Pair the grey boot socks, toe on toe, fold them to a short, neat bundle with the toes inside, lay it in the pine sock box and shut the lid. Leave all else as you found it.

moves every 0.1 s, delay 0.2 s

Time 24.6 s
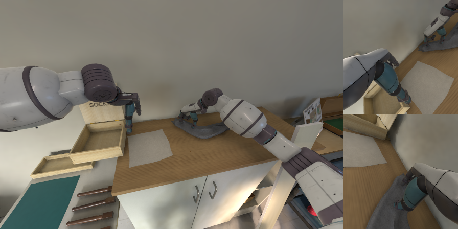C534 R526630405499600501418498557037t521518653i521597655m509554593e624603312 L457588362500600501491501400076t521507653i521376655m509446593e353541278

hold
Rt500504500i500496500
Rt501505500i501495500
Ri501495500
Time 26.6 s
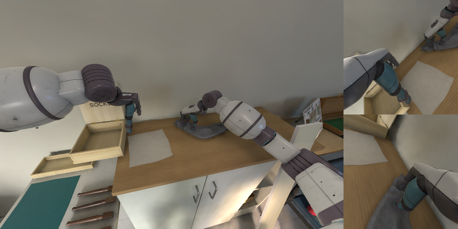C534 R526630405499600501418498557025t521519653i524575655m509554593e624604313 L457588362500600501491501400076t521507653i521376655m509446593e353541278

Ri501495500
Ri501494500
Ri501494500
Ri501493499
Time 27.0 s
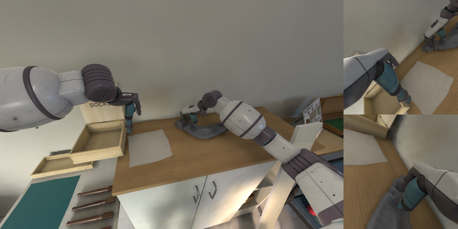C534 R526630406499600501418498557023t521519653i524571656m509554593e624604313 L457588362500600501491501400076t521507653i521376655m509446593e353541278

Ri501493498
hold
Ri500496499
Ri500498500
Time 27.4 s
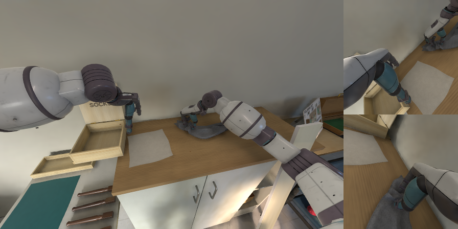C534 R526630405499600501418499557019t521519653i525563654m509554593e623604313 L457588362500600501491501400076t521507653i521376655m509446593e353541278

hold
Rt501505500i500502500
Rt501520498i502489496m500500498
Rt503534493i505475488m500499496
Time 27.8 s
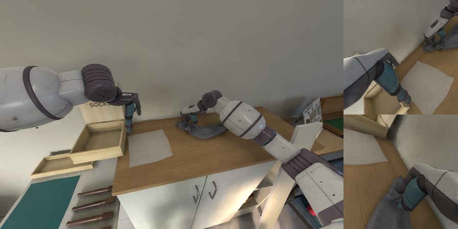C534 R526630405499600501418499557018t521520653i525562654m509554593e623603313 L457588362500600501491501400076t521507653i521376655m509446593e353541278

Rt504541488i507466481
Rt504535489m500500496
Ri506471483m500500496
Rt504535488i507470482m500500496
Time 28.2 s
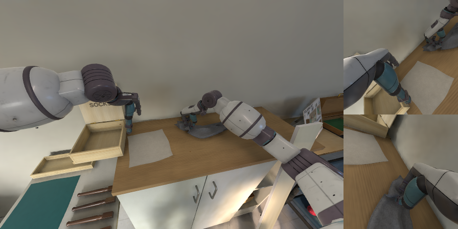C534 R526631405499600501418499557002t521532652i527556652m509553588e623604313 L457588362500600501491501400076t521507653i521376655m509446593e353541278

Rt504536488m500500496
Rt504538487m500500496
Rm500500496
Rt504538486m500500497
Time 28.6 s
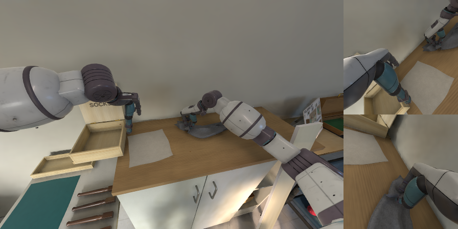C534 R526631405499600501418499557001t521534652i526556652m509554584e623604313 L457588362500600501491501400076t521507653i521376655m509446593e353541278

Ri507468481m500501497
hold
Rm500502498
hold
hold
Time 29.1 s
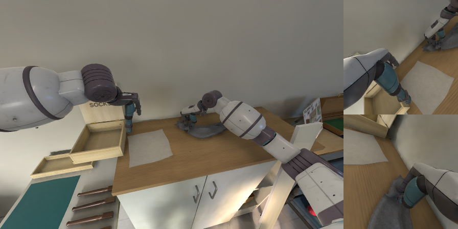C534 R526631405499600501418499557002t521534652i526557653m509556579e623604312 L457588362500600501491501400076t521507653i521376655m509446593e353541278

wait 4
R500496501
R500480500
R499462498500498500500
R499450494500496500500
R498449487499492499500
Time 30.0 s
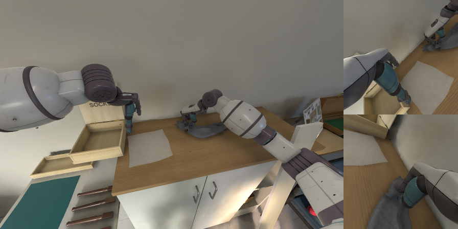C534 R526622405499600501417499556001t521535652i526557653m509556579e624601314 L457588362500600501491501400076t521507653i521376655m509446593e353541278

R496451480499487499500
R495455476499484499500t504538486
R495462474499482500500
R495468472499481500500
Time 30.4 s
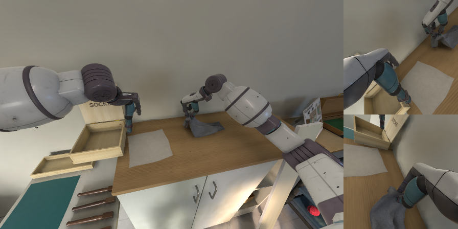C534 R525604399500600501410499544001t521535652i526557653m509556579e623593319 L457588362500600501491501400076t521507653i521376655m509446593e353541278

R495471471499481499500
R495472471499481499500
R494472472498481500500
R494473472498481500500e493488510
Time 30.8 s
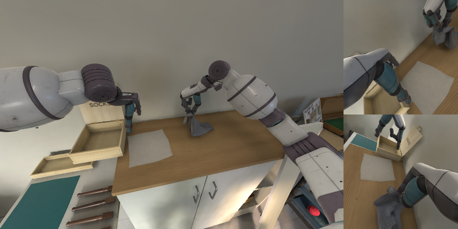C534 R523590387500600501402500520001t522535653i526557653m509556579e623589321 L457588362500600501491501400076t521507653i521376655m509446593e353541278

R494473472499481500500
R495472472499481499500
R495472472499480499500
R495472472499480500500
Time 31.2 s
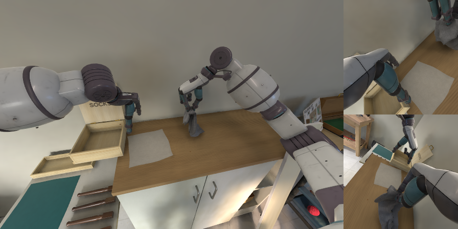C534 R520578376499600501400500493001t523535653i526557653m509556579e620584326 L457588363500600501491501400076t521507653i521376655m509446593e353541278

R494472472499481500500e488487513
R495475474498483499500e494479511
R496478478498485499500e496478509
R497485485499489500500e496486506
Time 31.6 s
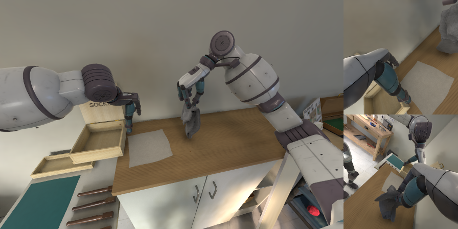C534 R518566364499600501406500466001t524535653i526557653m509556579e616578330 L457588362500600501491501400076t521507653i521376655m509446593e353541278

R498494493
hold
Rt502537486
hold
